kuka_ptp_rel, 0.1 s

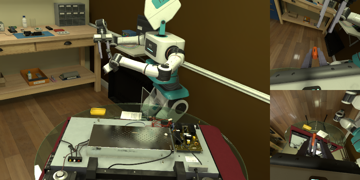R joints 78 27 -45 91 -83 98 153, 480 -39 332, 0 58 -82, -100 0 0, 46. L joints 85 50 -81 97 -51 57 -24, 483 48 260, 0 -82 -58, -87 -29 41, 23. Torso joints 297. Base. Camera 923 1664 888, -34 -84 -42, -94 35 6

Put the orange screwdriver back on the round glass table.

R: PTP_REL {A1 -0.91, A2 -0.49, A3 -0.69, A4 0.47, A5 -0.94, A6 -1.10, A7 0.15}
L: GRIP(0.3)
